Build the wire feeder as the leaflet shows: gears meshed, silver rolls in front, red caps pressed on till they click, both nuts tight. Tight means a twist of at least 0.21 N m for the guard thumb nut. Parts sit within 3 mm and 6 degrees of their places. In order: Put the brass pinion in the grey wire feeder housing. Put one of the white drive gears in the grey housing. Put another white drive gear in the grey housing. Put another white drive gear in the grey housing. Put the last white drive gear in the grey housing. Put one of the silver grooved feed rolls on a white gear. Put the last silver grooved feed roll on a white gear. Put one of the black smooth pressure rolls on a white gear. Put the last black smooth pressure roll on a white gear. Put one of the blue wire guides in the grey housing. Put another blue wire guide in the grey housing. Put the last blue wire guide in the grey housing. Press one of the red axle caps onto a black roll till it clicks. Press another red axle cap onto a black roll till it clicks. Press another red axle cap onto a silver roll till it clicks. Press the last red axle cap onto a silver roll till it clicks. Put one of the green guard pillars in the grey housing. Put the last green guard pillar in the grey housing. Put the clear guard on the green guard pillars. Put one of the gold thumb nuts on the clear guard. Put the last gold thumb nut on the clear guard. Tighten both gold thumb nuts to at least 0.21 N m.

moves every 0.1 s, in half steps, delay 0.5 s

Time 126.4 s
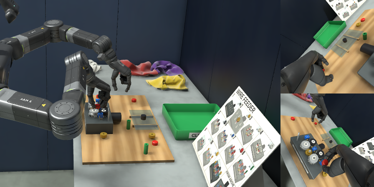C522 R470653606499600500579501562016t515531624i524563625m507562625r490543556l478541551e452627516 L493662671499600499401499516021t515478624i516428626m506456574r490460566l478461559e402613716

R498502498 L503524505502510498500
R498498498500500500500 L500510500500504498500
hold
R498498498
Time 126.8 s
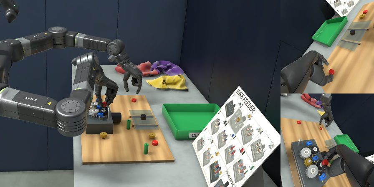C522 R473658614500600500570500572016t515531624i524563625m507562625r490543556l478541551e453631519 L505670684499600499406500533021t515478624i516428626m506456574r490460566l478461559e407620713

hold
hold
hold
L497496497
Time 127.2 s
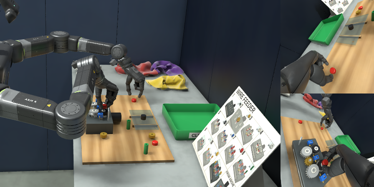C522 R473659614500600500568500573016t515531624i524563625m507562625r490543556l478541551e453631519 L506675686500600500408500540021t515478624i516428626m506456574r490460566l478461559e408623712

L497494495
R499496496
hold
hold
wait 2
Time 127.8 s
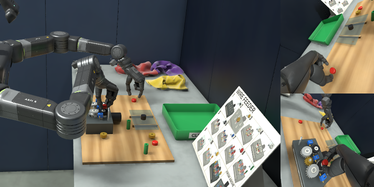C522 R473659614500600500569500573016t515531624i524563625m507562625r490543556l478541551e453631519 L506675686500600500408500540021t515478624i516428626m506456574r490460566l478461559e408623713

Lt500505501i500493501m499500506
Lt500516502i502485501m499496524
Lt500527500i505474500m497465546
Lt500528498i506476498m500441543
Lt500519497i506485498m500451525
Li504491498m503468505
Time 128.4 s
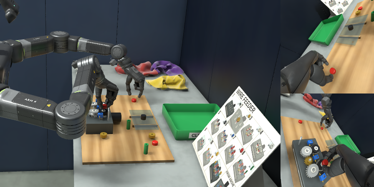C522 R474659613500600500569500573016t515531624i524563625m507562625r490543556l478541551e453631519 L506674685500600500408500540022t515479624i516427626m506457575r490460566l478461559e408623712

Lm502487499
hold
Lt500497501i500501500m501500500
R497498497 L498500498t500490501i500506501m500507500
